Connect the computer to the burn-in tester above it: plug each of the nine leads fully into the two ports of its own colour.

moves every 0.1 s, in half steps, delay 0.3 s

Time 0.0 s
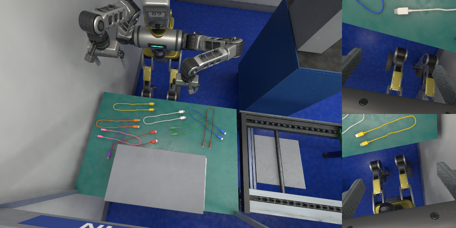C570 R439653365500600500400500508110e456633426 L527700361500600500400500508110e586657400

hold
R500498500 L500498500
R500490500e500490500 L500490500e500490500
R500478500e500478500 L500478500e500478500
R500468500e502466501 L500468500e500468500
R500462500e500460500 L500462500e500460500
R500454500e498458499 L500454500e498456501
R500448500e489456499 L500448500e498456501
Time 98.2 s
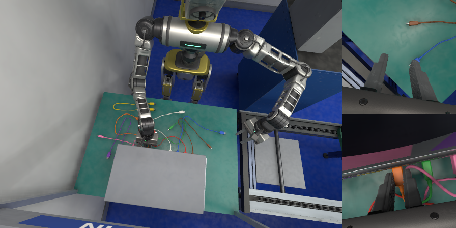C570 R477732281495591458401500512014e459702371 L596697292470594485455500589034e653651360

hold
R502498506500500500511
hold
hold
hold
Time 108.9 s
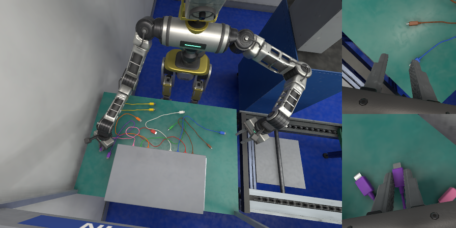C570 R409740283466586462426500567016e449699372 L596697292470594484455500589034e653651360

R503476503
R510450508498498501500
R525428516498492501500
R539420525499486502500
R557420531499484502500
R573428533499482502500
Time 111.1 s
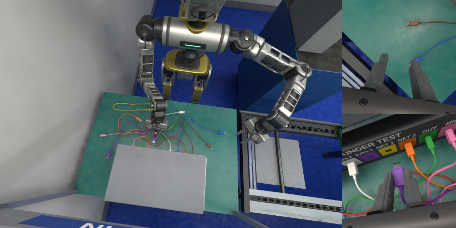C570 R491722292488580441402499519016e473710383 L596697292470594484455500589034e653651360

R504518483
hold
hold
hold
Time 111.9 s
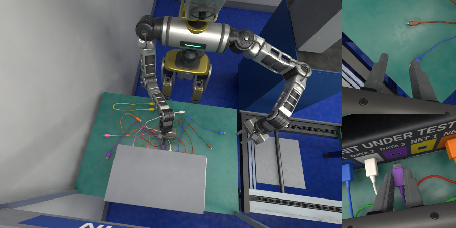C570 R499731285493579439401500512016e475710381 L596697292470594484455500589034e653651360

R494500485
R495500483
R498500484
R498500486
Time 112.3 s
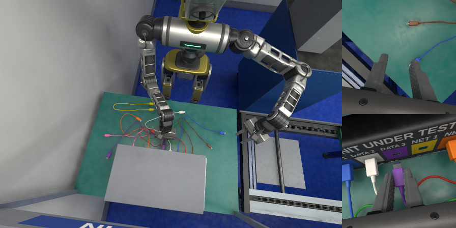C570 R499731284493578438401500511016e475709380 L596697292470594484455500589034e653651360

R498500486
R499500482
R498500478
R497500474
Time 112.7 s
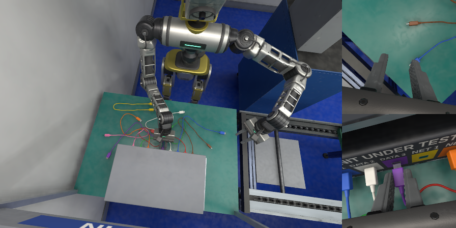C570 R498731280493578438401500511016e475708378 L596697292470594484455500589034e653651360

R496500470
R497500474
R496500476
R498500486
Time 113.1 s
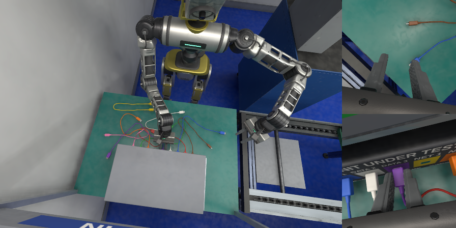C570 R498731278493580440401500511016e476707375 L596697293470594484455500589034e653651360

R499500496
R501500502
R500500506
hold
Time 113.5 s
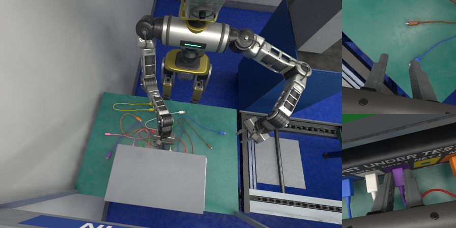C570 R498731278493580440401500511016e476707376 L596697292470594484455500589034e653651360

hold
R502500506500500500511
hold
hold
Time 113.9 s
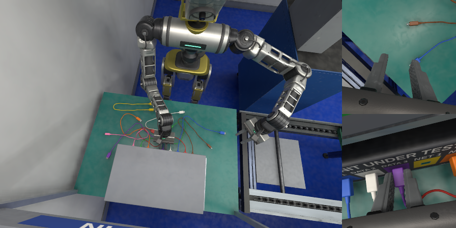C570 R498731278493578438401500511016e475708377 L596697292470594485455500589034e653651360

hold
R501498502
R500482515
R497466530500496500500
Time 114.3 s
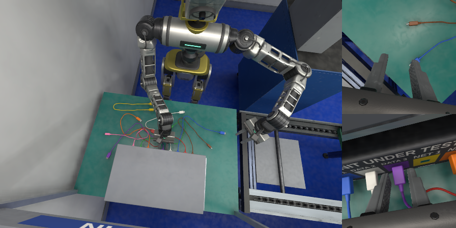C570 R498731279493578438401500511027e475708378 L596697292470594484455500589034e653651360

R493458545502478501500
R488458557504458501500
R484462564504448501500
R477470570506444500500
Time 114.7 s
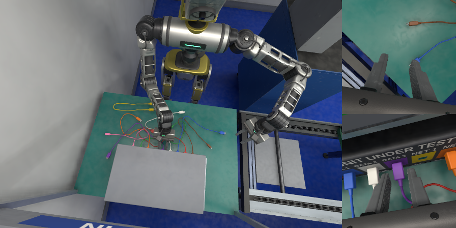C570 R498726284495578438400500508027e472709381 L596697292470594484455500589034e653651360

R473480571506442500500
R470488574505442503503
R466492575505442503500
R464498575505442503500
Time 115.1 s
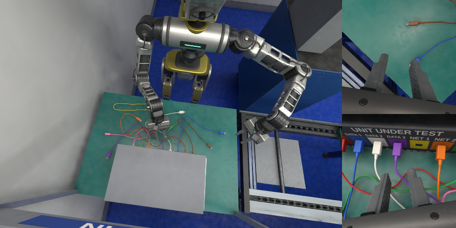C570 R494719298518580443405500470027e456709388 L596697292469594485455500589034e653651360

R464504575505444503500
R464508575503444503500
R462512576503442503500
R462516576503444503500
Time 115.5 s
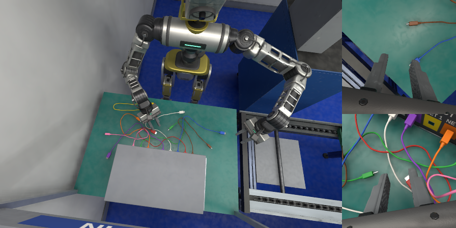C570 R486718314537583458426499433030e439703398 L596697292469594485455500589034e653651360

R463522574503444503500
R465530573503444503500
R470538568502446506500
R480544557499450504500e485484522
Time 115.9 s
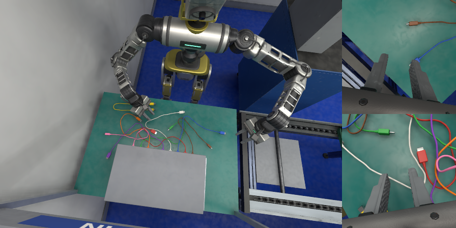C570 R479720329548584475455499411030e429697407 L596697292469594484455500589034e653651360

R491542537501464502500e499498511
R501536520501482502500
R504520507501494502500
R502506501
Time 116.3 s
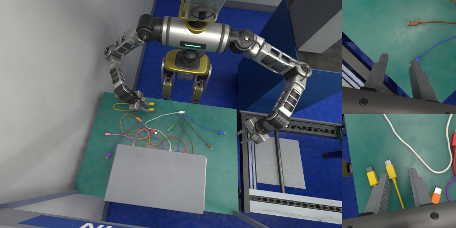C570 R473729344551586497497499400030e423691414 L596697292470594484455500589034e653651360

hold
hold
R506512500
R515524502499500502500
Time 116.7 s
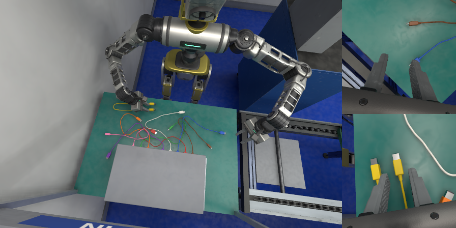C570 R474732346550586500502499400030e423691414 L596697292470594484455500589034e653651360

R517530502
R515528502
R511522501
R508516500
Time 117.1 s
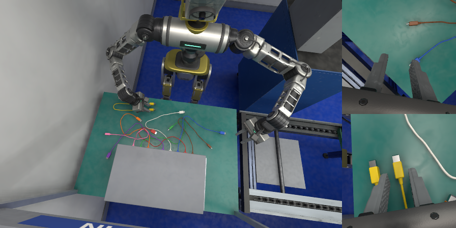C570 R476737346549587499502498400030e425693414 L596697292470594484455500589034e653651360

hold
R502502499
hold
R500500500500500500470
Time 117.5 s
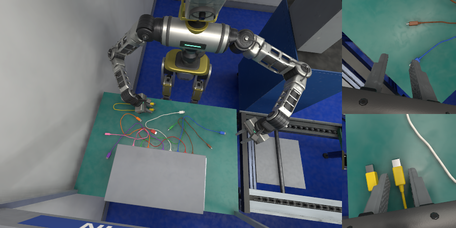C570 R478740346549587500502498400030e426695415 L596697292470594484455500589034e653651360

hold
hold
hold
hold
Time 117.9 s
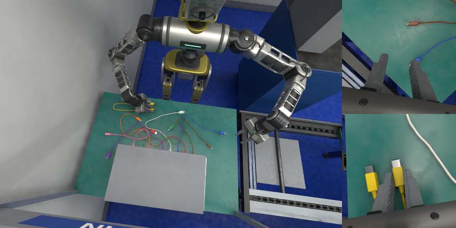C570 R478740346549587499502498400014e426695415 L596697292470594484455500589034e653651360

hold
R501478498
R502454493500504500500
R505440478500522500500
R509436463500542500500
R512440449500552500500e518518481
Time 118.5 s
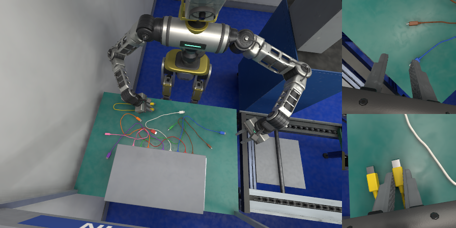C570 R478735346549587499501498400014e425694413 L596697292470594484455500589034e653651360

R514446443500556500500
R516456434500558500500
R516464428500556500500
R517472423499556498500
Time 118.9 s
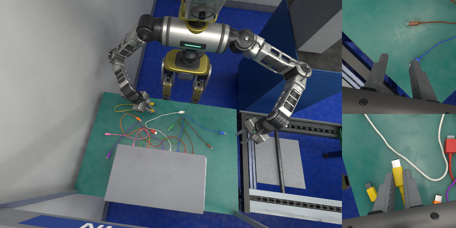C570 R480723336546587482466498406014e428697409 L596697292470594484455500589034e653651360

R517478423499558498500
R517488421499558498500
R517496421500556500500e563522440
R515506424500556500500
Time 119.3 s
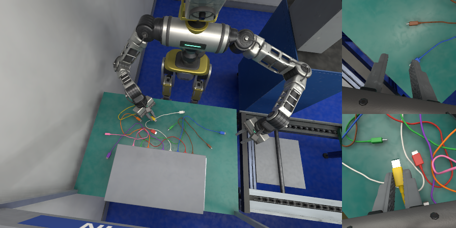C570 R483717321536587466434499425014e434700400 L596697292470594484455500589034e653651360

R514516426500556500500
R513528429499556498500
R510538433498556499500
R504548445498554501500
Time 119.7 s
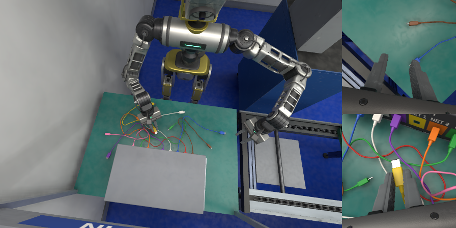C570 R487717303517587454407500464014e450705384 L596697292470594484455500589034e653651360

R501552454500550500500
R500548467500534500500
R499536480500518500500
R497520490
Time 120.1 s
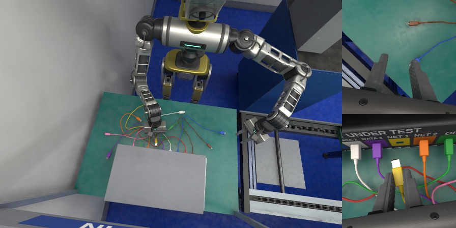C570 R489726290498587450400500503014e463707378 L596697292470594484455500589034e653651360

R499508496500502500500
R500502500
hold
R498500501
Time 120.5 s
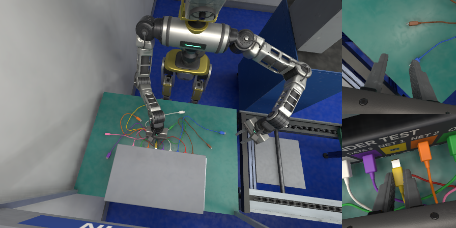C570 R488732287494587450401500512014e466707377 L596697292470594484455500589034e653651360

R496500493
R496500485
R498500484
R498500486
R498500486
